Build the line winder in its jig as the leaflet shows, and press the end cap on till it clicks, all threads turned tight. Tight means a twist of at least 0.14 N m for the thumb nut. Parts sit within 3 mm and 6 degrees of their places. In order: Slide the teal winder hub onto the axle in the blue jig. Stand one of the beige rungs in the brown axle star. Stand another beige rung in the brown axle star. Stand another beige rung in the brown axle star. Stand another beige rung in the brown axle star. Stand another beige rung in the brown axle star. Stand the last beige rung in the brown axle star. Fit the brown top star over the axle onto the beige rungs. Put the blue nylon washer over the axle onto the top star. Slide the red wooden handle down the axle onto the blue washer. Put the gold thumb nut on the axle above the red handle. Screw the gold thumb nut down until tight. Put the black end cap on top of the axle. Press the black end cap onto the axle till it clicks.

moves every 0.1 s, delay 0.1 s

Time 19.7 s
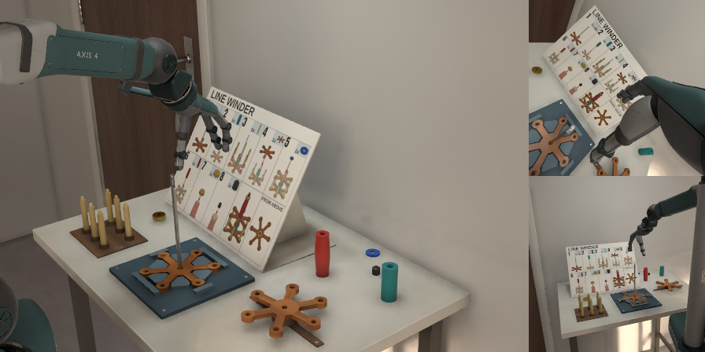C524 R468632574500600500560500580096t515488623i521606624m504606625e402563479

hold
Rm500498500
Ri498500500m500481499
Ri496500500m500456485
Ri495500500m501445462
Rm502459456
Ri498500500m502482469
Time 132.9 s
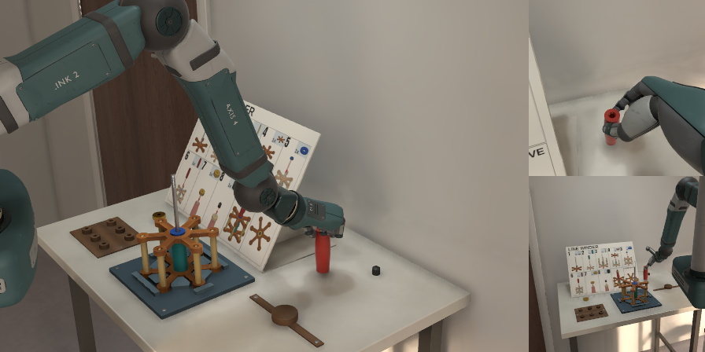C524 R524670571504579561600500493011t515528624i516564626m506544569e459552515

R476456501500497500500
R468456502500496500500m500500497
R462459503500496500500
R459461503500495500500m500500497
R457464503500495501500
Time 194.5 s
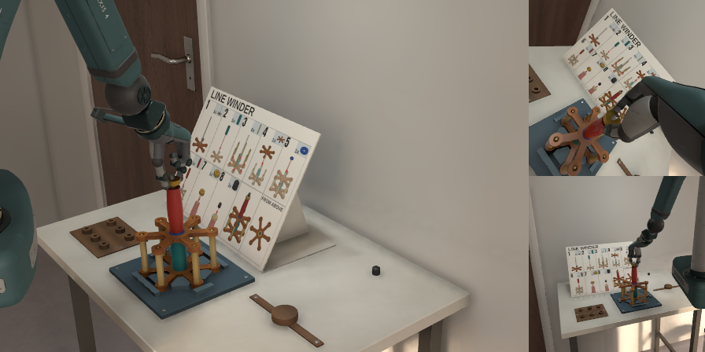C524 R454644574485597519577499564013t513527624i515566625m506544567e420516509

R501504491537540519500
R500507491544535516500
R500506492538525512500t503511497m500501498
R500503496521512506500
hold
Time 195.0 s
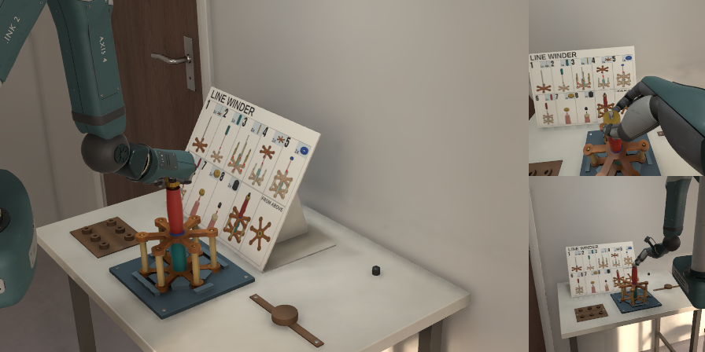C524 R454645572486565575598500518013t515527625i515566625m506544564e428526519

R500500499
hold
hold
R500500500497499500500t501505499i501496499
R500499502492496498500t499500500i500500501
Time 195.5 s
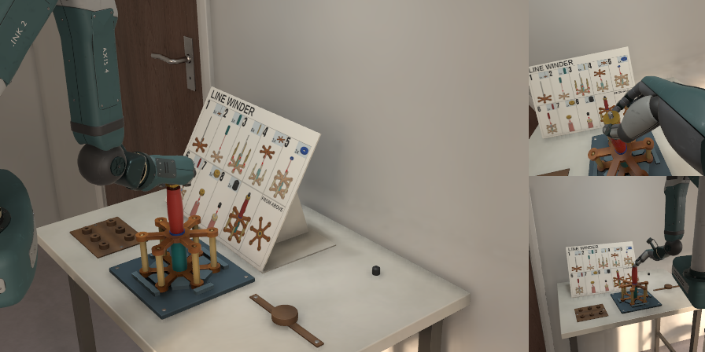C524 R454645572487564576599500517014t514526624i515566625m506545563e428526519

R501497505477487494500t500498500i500502500
R502495508464475489500t500497500i500504500
R501494508459466484500
R499495507463460481500
R498497507469456477500
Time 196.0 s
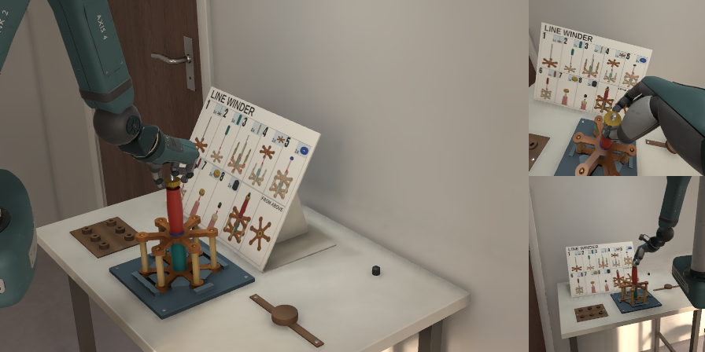C524 R454644573483594531585499553020t514523625i515570625m506545563e420516509

R496498505475453474500
R494499504481452471500
R492501502485453469500
R492502500491455465500m500499503
R492504498496458461500m500500506
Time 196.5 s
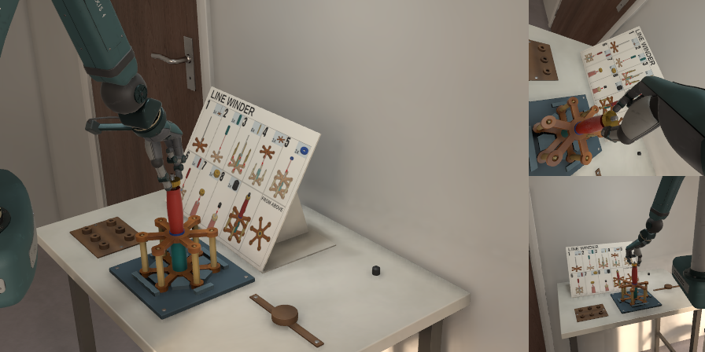C524 R453644574526596496518499598020t515522625i515570626m506545563e417516510

R492505496502462456500m500499507
R493506495506469456500m500500506
R495504496505482470500m500499504
Rt501500500m500500502
R500500499501499498500m500500502
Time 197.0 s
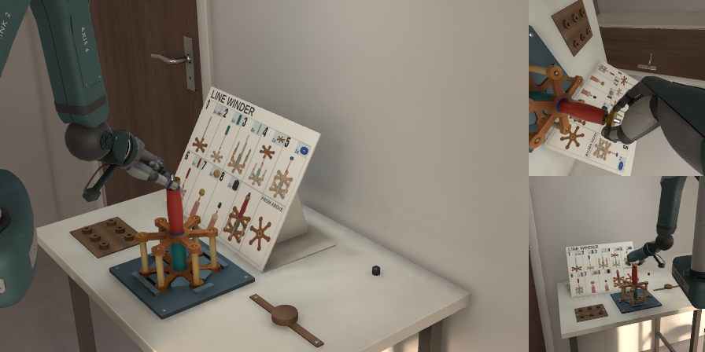C524 R452645574573562527466500594019t514523624i515571626m506543572e419522519

hold
Rm500500502
Rt500505500i500495500
R500500500500500501500
R500500500499501502500t500505500i500494500
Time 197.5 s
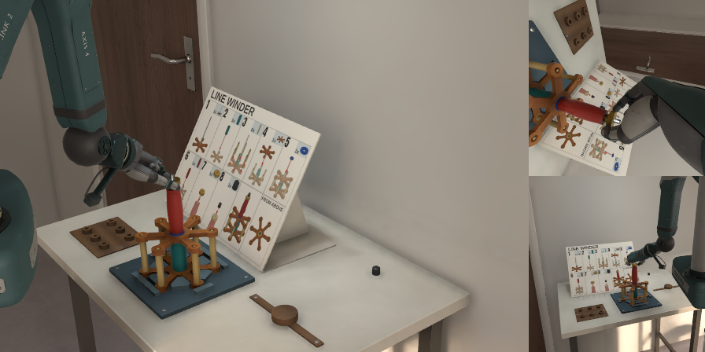C524 R452645573574562527466500594016t515524625i515568626m507543574e419522519

R500499500499502503500t500502500i500498500
R501498501498504507500t500506499i500495499m500500499
R504497503496514522500t501510497i501492497m500500497
R506496504494526537500t501512497i501490497
R507494504497535543500m500500497
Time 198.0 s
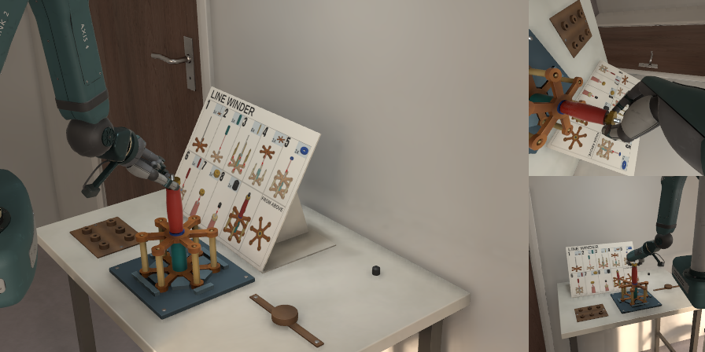C524 R453645574561578515479498598013t515526624i515565625m507543572e417517513

R507495503501541541500m500500497
R508497501507544537500m500500497
R507498499512547533500m500500497
R506499497518547529500
R505500495522547526500m500500497
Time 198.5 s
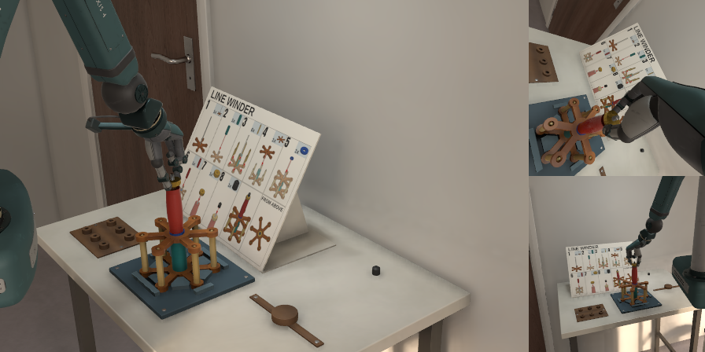C524 R454644574500600501552500585013t514526624i515565625m507543568e419516509

R504502493528545523500
R502503492534542521500t503511498m500500497
R500505491541537518500
R500506491543531514500
R500504493529518508500m500501499
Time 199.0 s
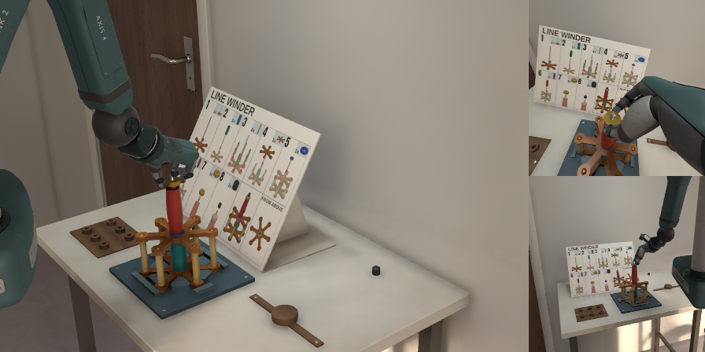C524 R454645573484577562596499527013t514526624i515565625m507543564e426523516

R500502497513507503500
hold
R500500500500500500500
hold
hold
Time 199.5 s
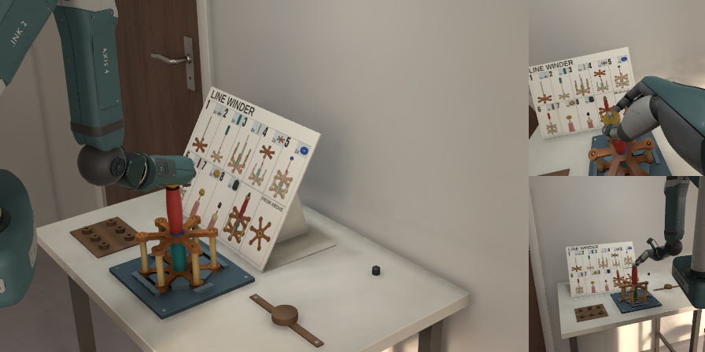C524 R454645572487563576599500517014t515526625i515565625m507544563e429526519

hold
hold
R500500499
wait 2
R500499500498499500500t501505499i501496499
R500498501492496498500t499500500i500500501
R501497504477487494500t500498500i500502500
R502495507464476489500t500496500i500504500
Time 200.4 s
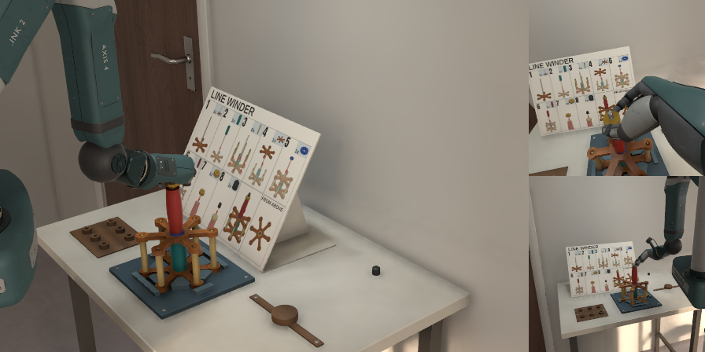C524 R454645572485570570598499521015t515525625i515567626m507544563e426522515

R501494508460466484500
R499495508463460481500
R497497507469456478500
R495498505475453475500m500499504
R494499503481453472500t500501500m500500506
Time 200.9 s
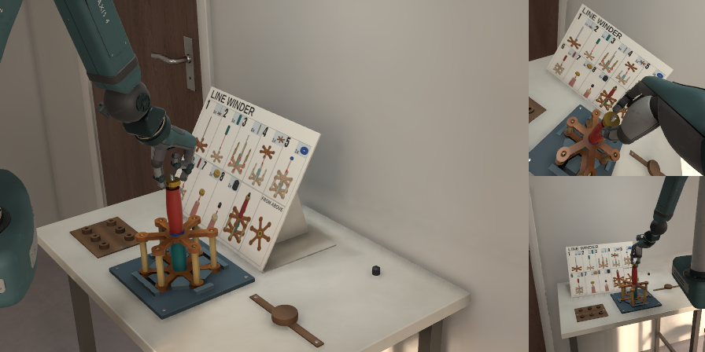C524 R454644574497600503557499582020t515522625i515570626m507544564e419515509

R493501501485453469500m500500506
R492503500491455465500m499500506
R492504498496457461500m499500505
R492505496502462456500m500499503
R493506495506469456500m500500502
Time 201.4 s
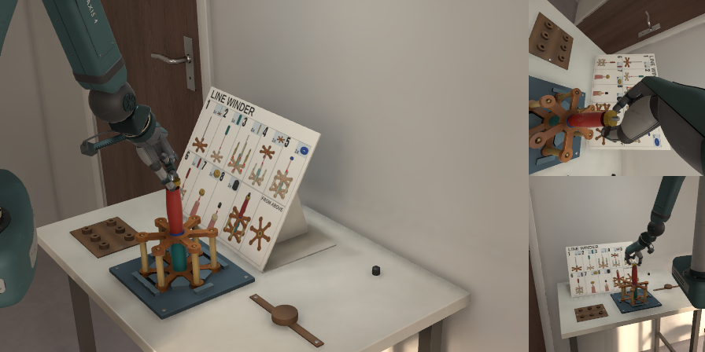C524 R453644574558581512482498598019t515522625i515570626m506543573e417517513

R495504496505481470500
hold
R500500499501499498500
hold
hold
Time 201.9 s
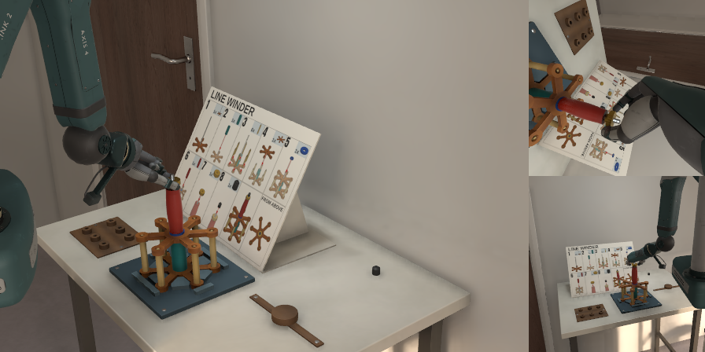C524 R452645573574562527466500594019t515522625i515570626m506543574e419522519

hold
hold
R500500500500500501500t500506500i500494500
R500500500499501502500
R500499500499502503500t500506500i500494500
R501498501498504507500t501504499i500498499
